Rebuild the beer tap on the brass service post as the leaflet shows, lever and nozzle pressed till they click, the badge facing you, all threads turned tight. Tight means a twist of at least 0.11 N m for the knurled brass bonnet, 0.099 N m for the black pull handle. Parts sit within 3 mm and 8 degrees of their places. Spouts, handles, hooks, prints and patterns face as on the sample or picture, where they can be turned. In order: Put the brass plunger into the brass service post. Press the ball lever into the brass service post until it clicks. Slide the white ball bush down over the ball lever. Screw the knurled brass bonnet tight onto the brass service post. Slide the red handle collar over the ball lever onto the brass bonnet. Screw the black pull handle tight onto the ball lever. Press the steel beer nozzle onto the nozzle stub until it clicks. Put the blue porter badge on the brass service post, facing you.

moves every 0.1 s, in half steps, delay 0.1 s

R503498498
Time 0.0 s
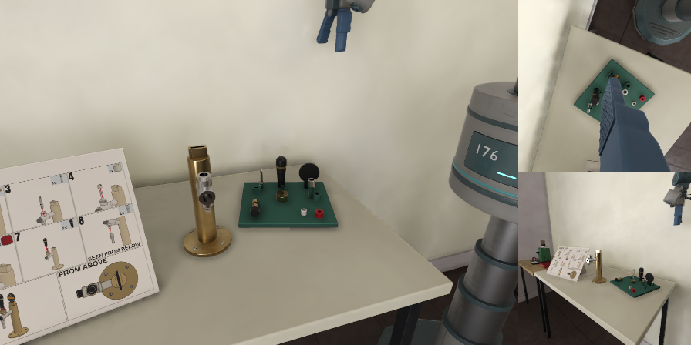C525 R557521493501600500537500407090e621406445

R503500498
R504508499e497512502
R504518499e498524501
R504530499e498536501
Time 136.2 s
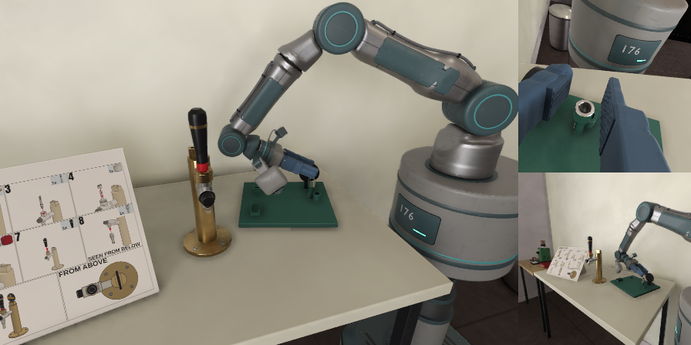C525 R537601448592540502503500400033e543506443

R502498499501500502500
hold
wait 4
R502496496
hold
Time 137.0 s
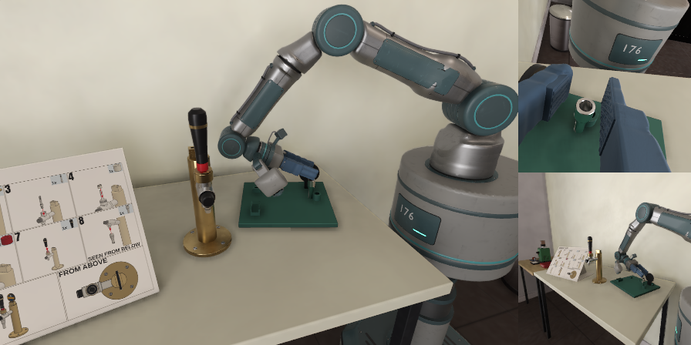C525 R537601448591540503503500400033e543505443

hold
R503498500
hold
R503508500
R503528500
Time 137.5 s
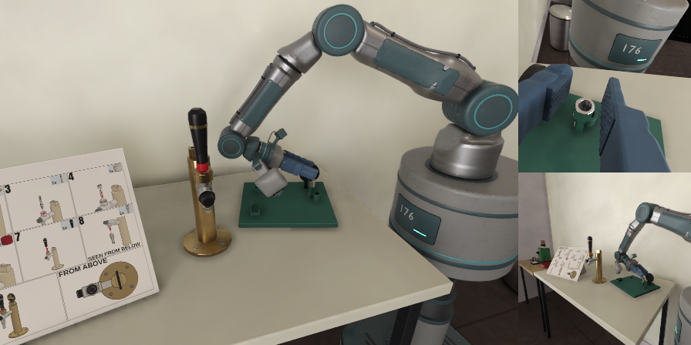C525 R537601448591540503503500400033e543506443

R501542502
R501542502
R501536502
R503528500
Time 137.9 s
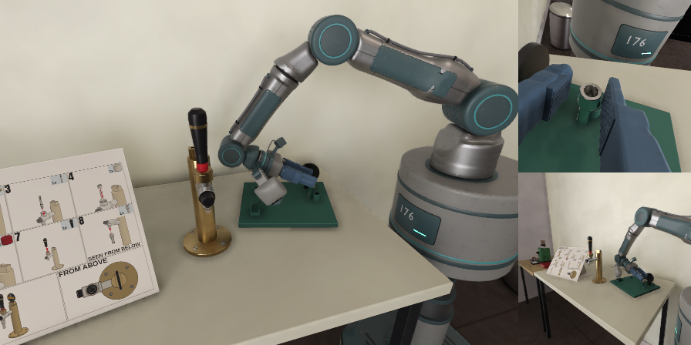C525 R537609448592540503503500400033e540513444

R503518500
R503508500
hold
hold
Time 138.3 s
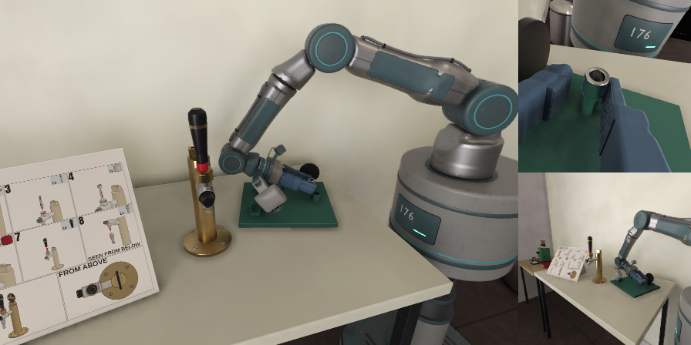C525 R537613449592540503503500400033e539515444

hold
R503496500498500501476
R502496503
hold
hold
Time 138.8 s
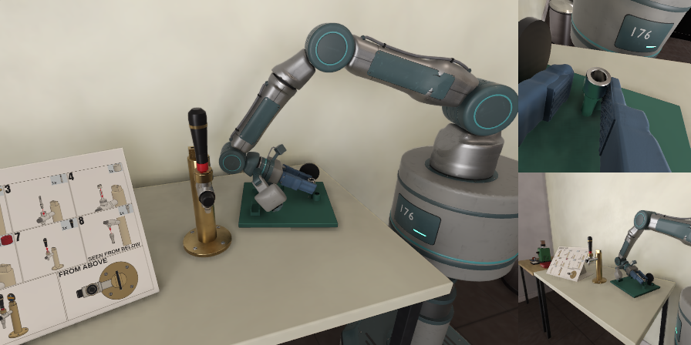C525 R537613449591541502503499400021e539514444

hold
hold
hold
R502484496
R502468493501498502500
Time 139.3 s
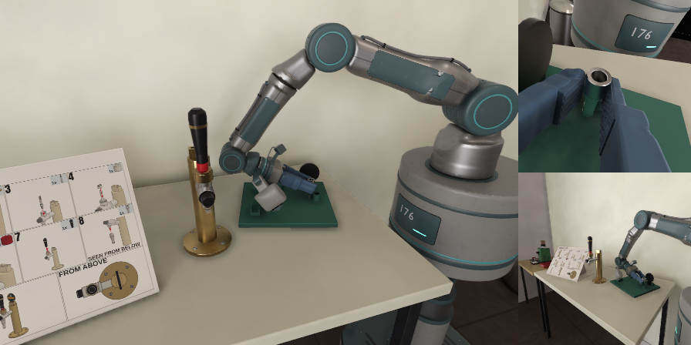C525 R537613449591541502503499400020e539514444

R501450489500486503500
R499440480498470504500
R499428467497454505500
R498422456497444505500
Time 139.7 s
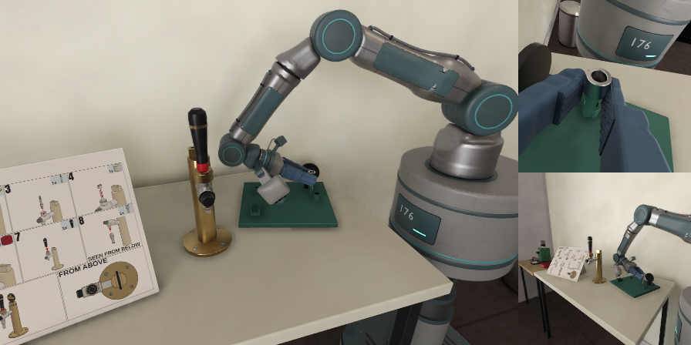C525 R536603446589543515517499402020e544503435

R495428445495440504500
R490444436496440501500
R474468432498438501500
R451486426497438502500
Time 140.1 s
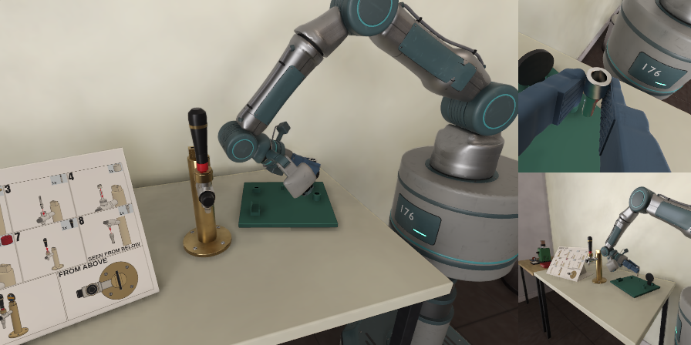C525 R534590434573546550558496418020e553493416

R433500423497440502500
R421508420498440501500
R416512416500438503500
R412510412501438502500
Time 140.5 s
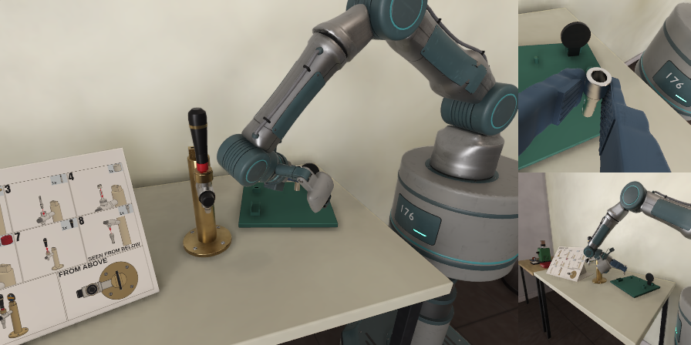C525 R518590418544548576587496451020e556499398

R409510409502442503500
R408510407505444503500
R408510407507446502500
R409510409508450504500
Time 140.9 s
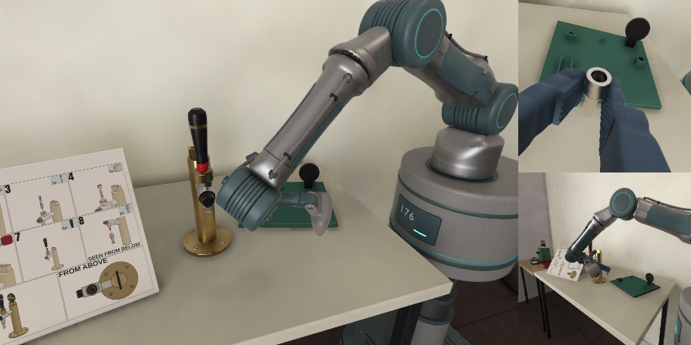C525 R499592397509546589600498491020e558511384

R411512417507458505500
R417514428507466505500
R428516448
R441516468501492502500
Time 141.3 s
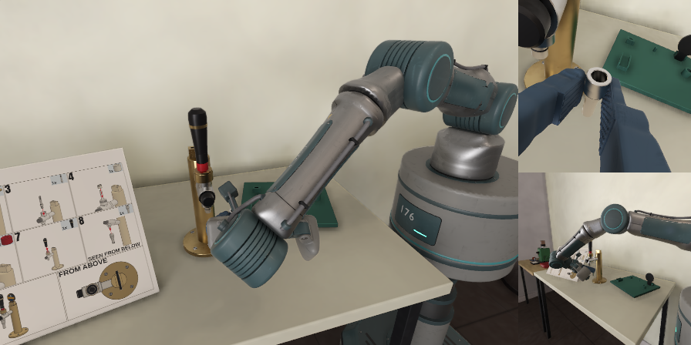C525 R481595380484541590598499518020e558529375

R459512494
R477504513
R491500517
hold
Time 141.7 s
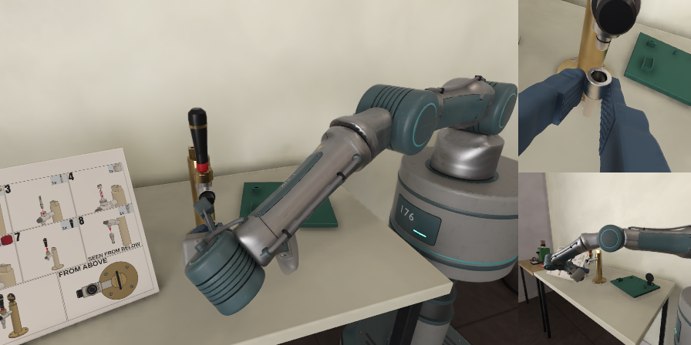C525 R473597377482541590598500520020e555538376

hold
hold
hold
hold
R502496506
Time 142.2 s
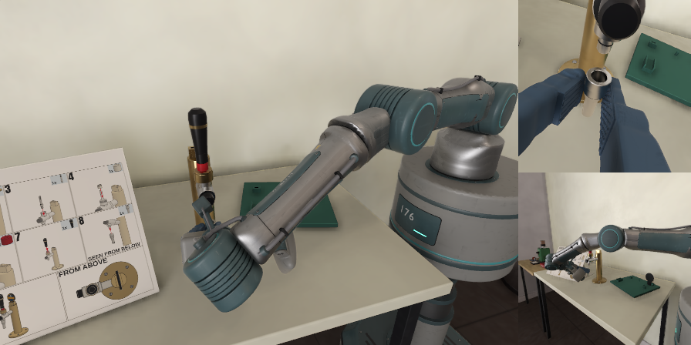C525 R473597378482541590598500520020e555539376

R502496509
hold
R503498508
hold
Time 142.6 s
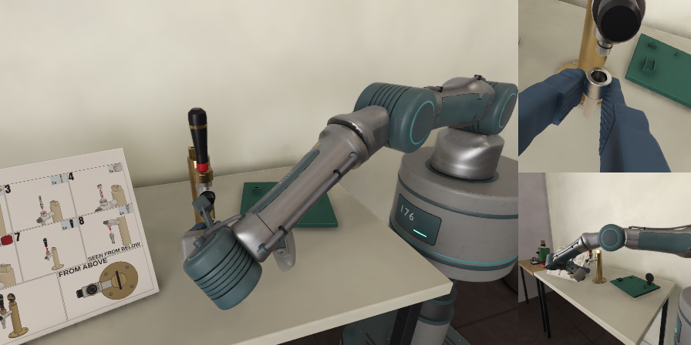C525 R473597379482541590598500520020e555538376

hold
R498492514
R494490525
R492488529
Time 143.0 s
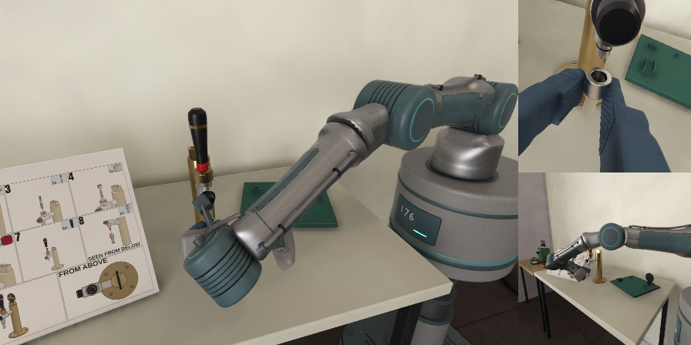C525 R472597381482541590598500520020e555535377

R496490524
R500486513
R502486506
R502486503
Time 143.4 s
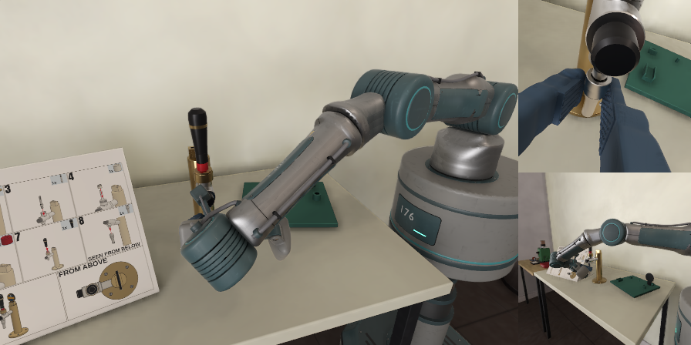C525 R472595384482541589598500520020e554532379

R502486503501500502500
hold
hold
hold
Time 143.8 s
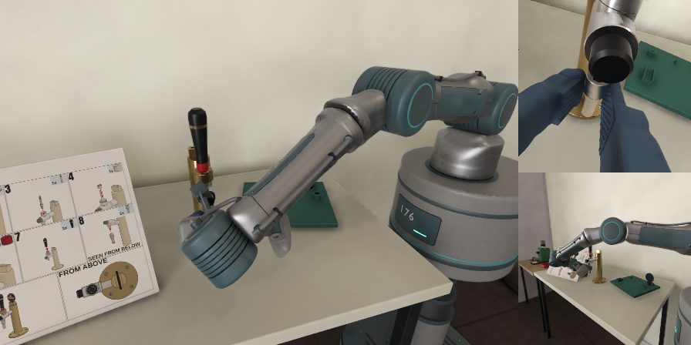C525 R472593383482540590598500520020e554531378

R504488505
R504480505
R504476505
R504478505
R502474506
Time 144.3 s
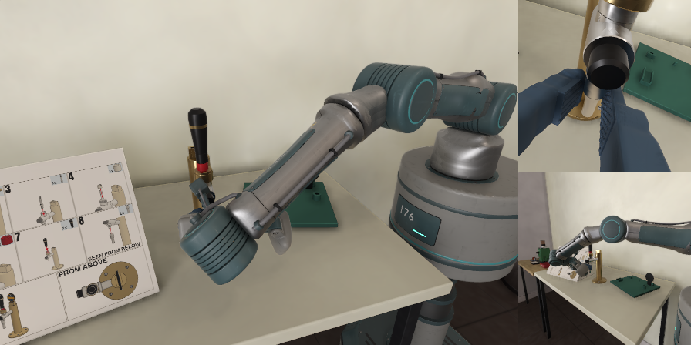C525 R471592383482541589598499520020e555529379

R502472506
R502476506
hold
hold
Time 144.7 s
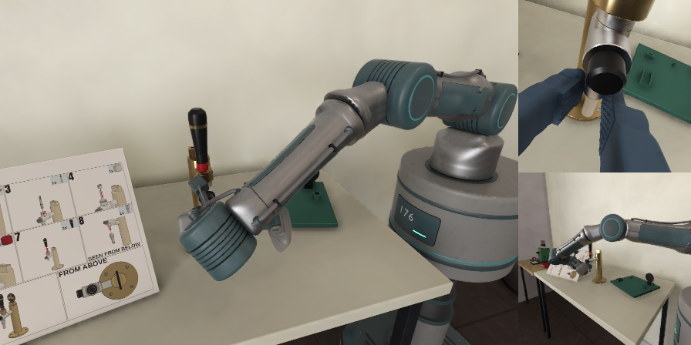C525 R471591383482541589598499520020e555528379

R502488506
R502500506
R504502505
hold
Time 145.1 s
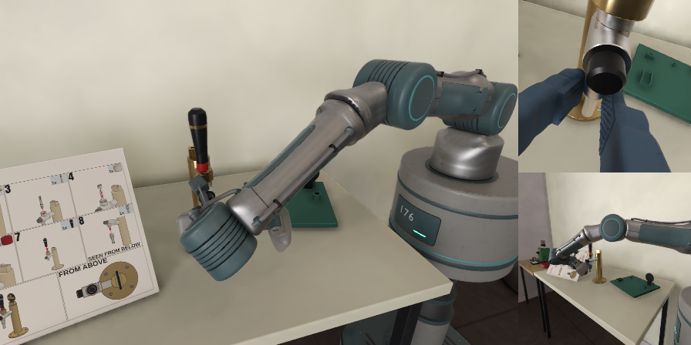C525 R471591383481540590598500520020e555529379

hold
R502500506
R502498506500502500513
hold
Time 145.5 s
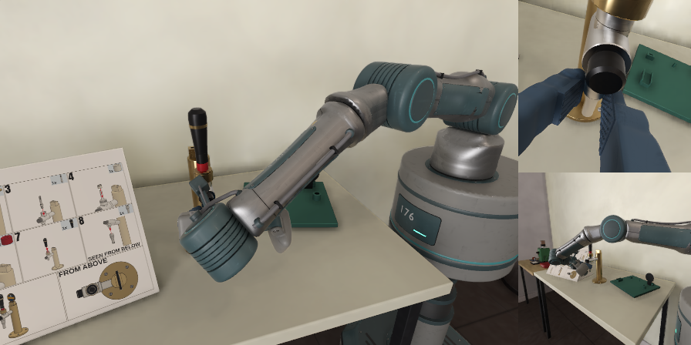C525 R471591383482540590598500520020e555530379

hold
hold
hold
R505500503
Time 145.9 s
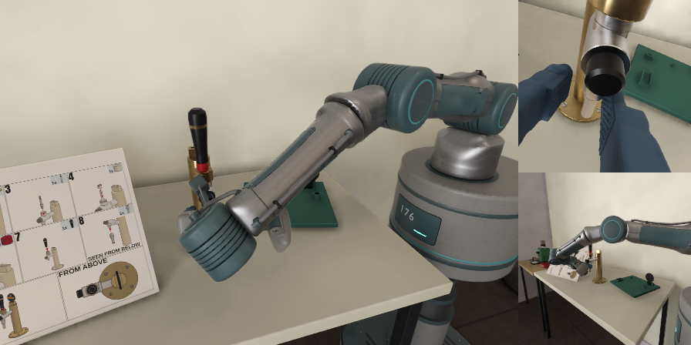C525 R472591384482540590598500519033e554530379

R508498504
hold
hold
R502498503
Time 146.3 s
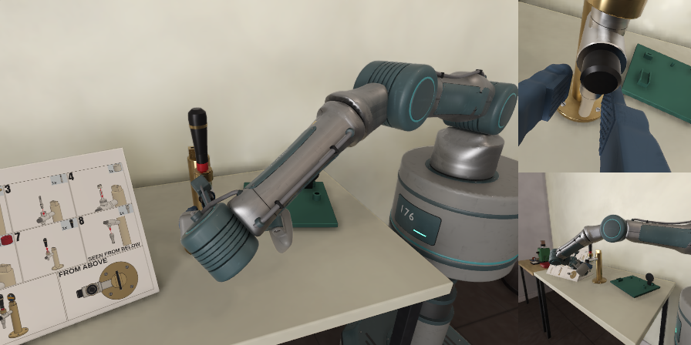C525 R472591384482540590598500519033e555529379

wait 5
R501496502
hold
hold
hold
